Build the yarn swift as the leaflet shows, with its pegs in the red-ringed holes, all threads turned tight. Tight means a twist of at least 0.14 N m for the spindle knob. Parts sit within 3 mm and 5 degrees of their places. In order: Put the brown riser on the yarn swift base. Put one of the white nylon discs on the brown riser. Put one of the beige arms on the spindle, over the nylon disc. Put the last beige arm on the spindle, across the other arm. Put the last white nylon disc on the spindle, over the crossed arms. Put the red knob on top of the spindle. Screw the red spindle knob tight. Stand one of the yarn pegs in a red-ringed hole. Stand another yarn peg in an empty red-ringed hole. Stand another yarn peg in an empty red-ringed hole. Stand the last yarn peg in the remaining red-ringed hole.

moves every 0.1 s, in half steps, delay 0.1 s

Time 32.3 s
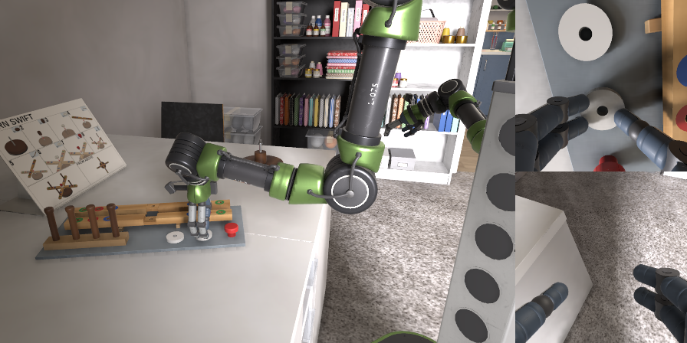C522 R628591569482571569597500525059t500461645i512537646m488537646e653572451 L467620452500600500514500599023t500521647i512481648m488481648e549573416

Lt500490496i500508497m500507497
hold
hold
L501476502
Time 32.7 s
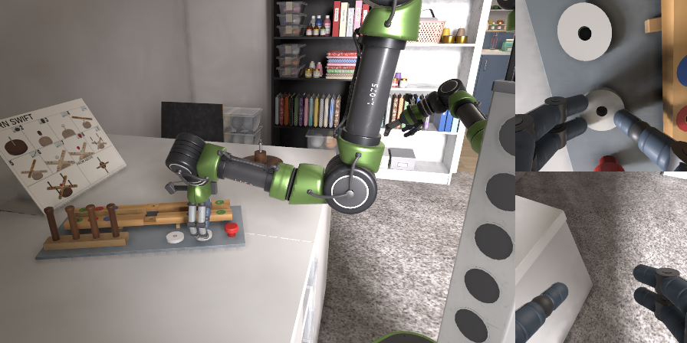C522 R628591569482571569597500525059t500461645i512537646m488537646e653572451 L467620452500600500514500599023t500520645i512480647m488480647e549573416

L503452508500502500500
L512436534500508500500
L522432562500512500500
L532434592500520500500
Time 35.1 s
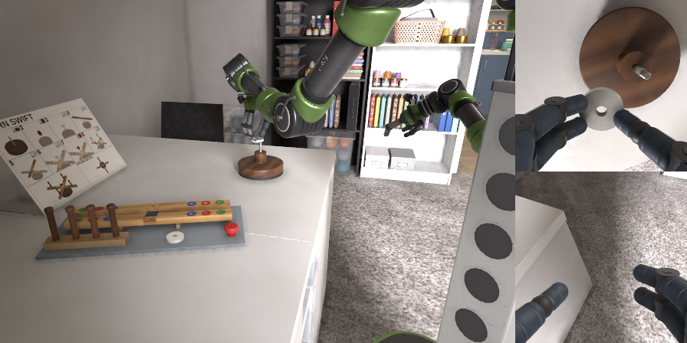C522 R628591569482571569597500525059t500461645i512537646m488537646e653572451 L502587555501600499575499566023t500520645i512480647m488480647e528551468

L511496526
Lt500490497i500509497m500508497
hold
hold
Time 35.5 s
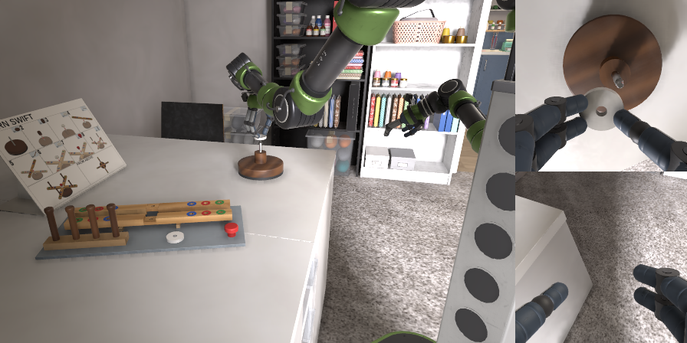C522 R628591569482571569597500525059t500461645i512537646m488537646e653572451 L504587560502600500578499563023t500520645i512480647m488480647e528547473

hold
L502504516498500501500
L500510532
L502514542
L501518538499500503500
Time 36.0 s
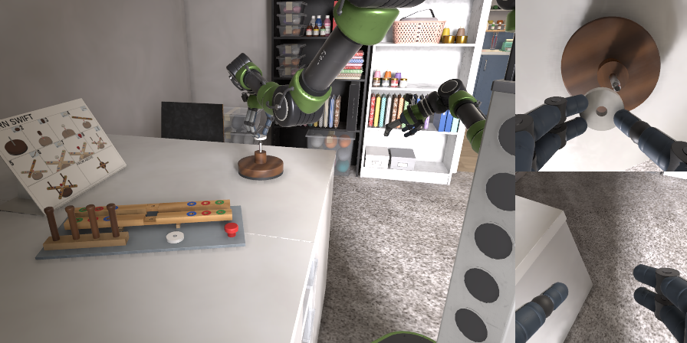C522 R628591569482571569597500525059t500461645i512537646m488537646e653572451 L504588562501600499578499563023t500520645i512480647m488480646e527545474

L500522525
L500524511
L501526502
L501526497
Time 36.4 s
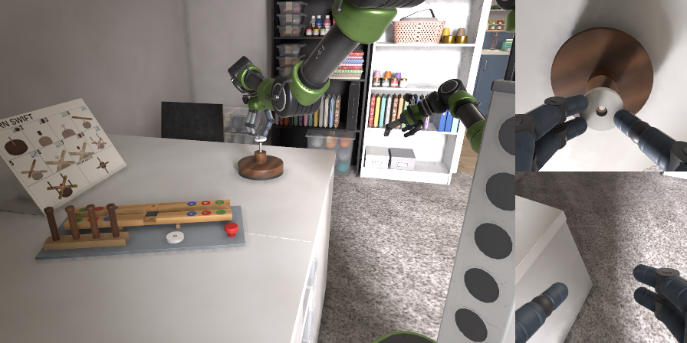C522 R628591569482571569597500525059t500461645i512537646m488537646e653572451 L504591567501600499578500563023t500520645i512480647m488480646e527541478

L501518497
hold
hold
hold
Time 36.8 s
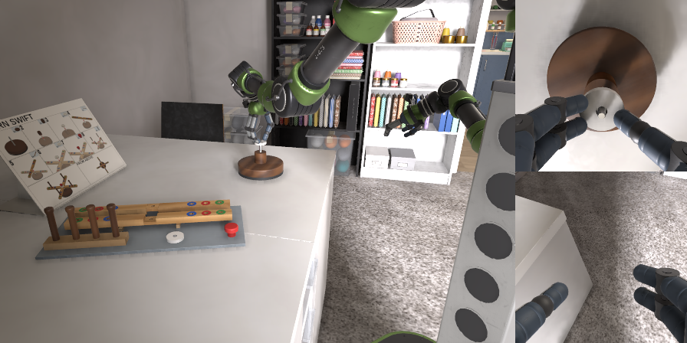C522 R628591569482571569597500525059t500461645i512537646m488537646e653572451 L504594567500600499578500563023t500520645i512480647m488480646e527541478

hold
L501516497
L501532497
L501544497
L499542498t500490497
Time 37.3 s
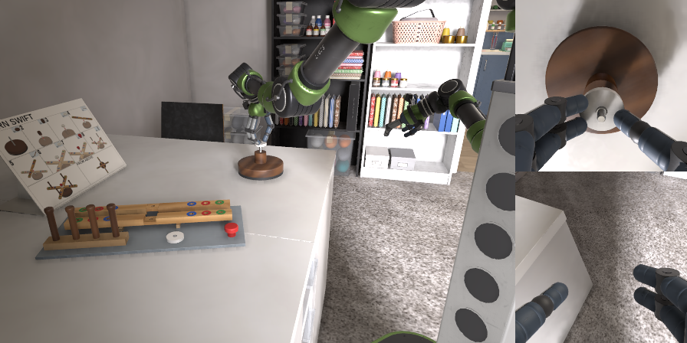C522 R628591569482571569597500525059t500461645i512537646m488537646e653572451 L504597567500600499578500563023t500520645i512480647m488480646e527541478

L499530498t500494498i500505498m500505498
Lt500501499i500499499m500499499
Lt500506500i500495500m500495500
Lt500507500i500494500m500494500
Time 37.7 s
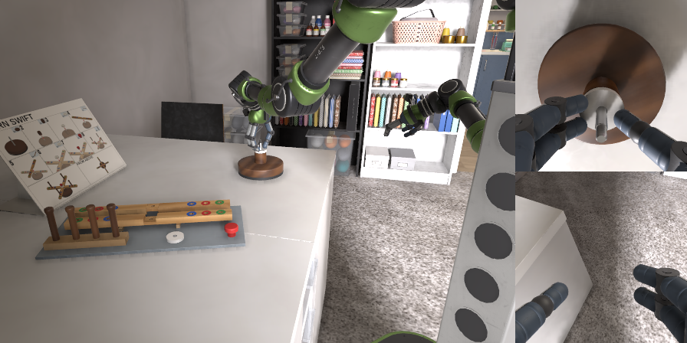C522 R628591569482571569597500525059t500461645i512537646m488537646e653572451 L504602567500600499578500563024t500520645i512480646m488480646e527541478

Lt500506501
Li500498501
hold
hold
L501472497t500499500
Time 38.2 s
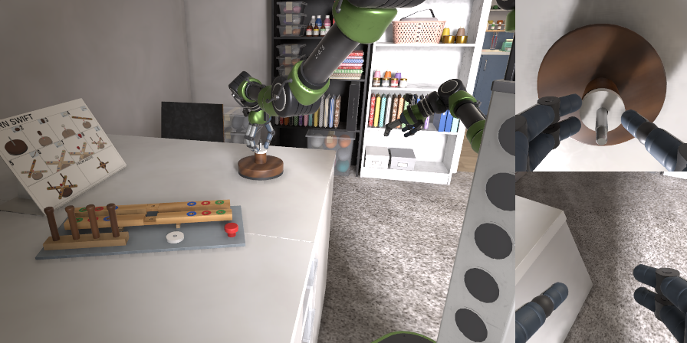C522 R628591569482571569597500525059t500461645i512537646m488537646e653572451 L504602567500600499578500563036t500527645i512474647m488474646e527541478

L501444497500498500500t500501500i500499499m500499500
L495410493500492500500
L489390481500482500500
L469402447500474500500i500499500
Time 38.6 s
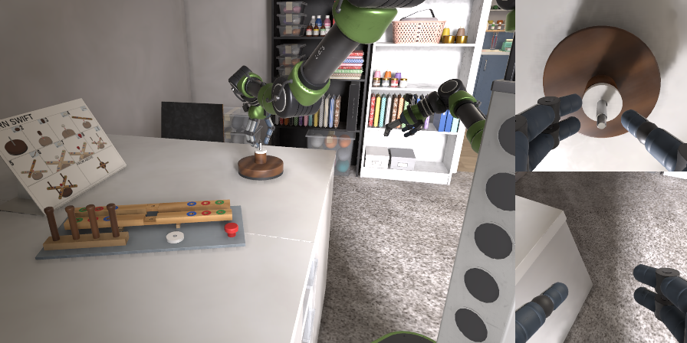C522 R628591569482571569597500525059t500461645i512537646m488537646e653572451 L504596567500600499577500564037t500528645i512474646m488474646e527541478

L449428414500468500500
L431460388500466500500
L423480377500466500500
L421492371500466500500
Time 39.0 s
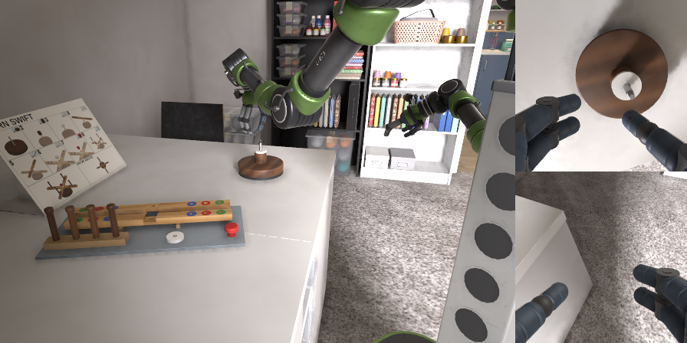C522 R628591569482571569597500525059t500461645i512537646m488537646e653572451 L499584560500600499568500573038t500528645i512473646m488473646e526548471

L420496369500468500500
L420500369500468500500
L420502369498468501500
L421508371498468501500
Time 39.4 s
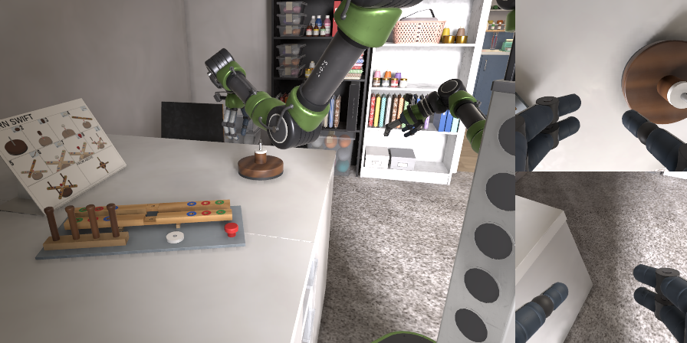C522 R628591569482571569597500525059t500461645i512537646m488537646e653572451 L486582540500600500554500584038t500528645i512473646m488473646e524556458

L421514371498468501500
L422524373500468500500
L422532375500468500500
L423542377500468500500
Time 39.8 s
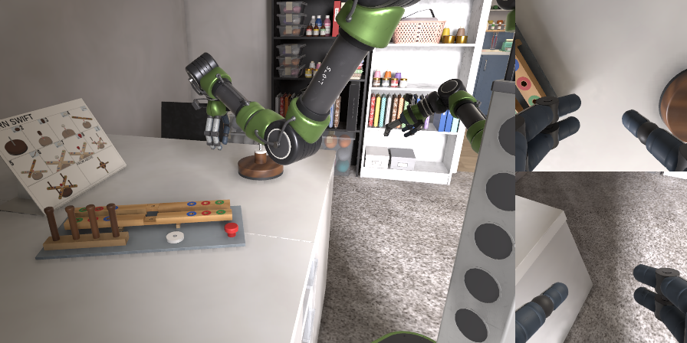C522 R628591569482571569597500525059t500461645i512537646m488537646e653572451 L472584518501600500537500593038t500528645i512473646m488473646e523561446

L425550378498468501500
L426554380498468501500
L427556382499468503500
L427556382499468503500
